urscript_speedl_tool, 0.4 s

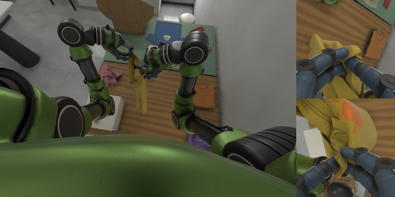R -10 444 287, -37 92 8, 91 38 -16, 0, tips 0 -13 144, 12 1 145, -12 -1 146. L -91 446 392, 45 88 17, 87 -47 12, 0, tips 0 6 145, 12 -4 147, -12 -5 146. Base. Camera 871, 0 93 36, 100 0 0

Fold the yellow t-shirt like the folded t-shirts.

speedl(in_tool([-0.019, -0.070, 0.008, -0.02, 0.02, 0.05]), a=5) # right
rq_move(255) # right
set_thumb([0.000, 0.000, 0.000]) # right
set_index([0.000, 0.000, 0.000]) # right
set_middle([0.000, 0.000, 0.000]) # right
speedl(in_tool([0.026, -0.010, -0.023, -0.11, 0.11, 0.21]), a=5) # left
rq_move(255) # left
set_thumb([0.000, 0.000, 0.000]) # left
set_index([0.000, 0.000, 0.000]) # left
set_middle([0.000, 0.000, 0.000]) # left
set_base([0.000, 0.000, 0.000])
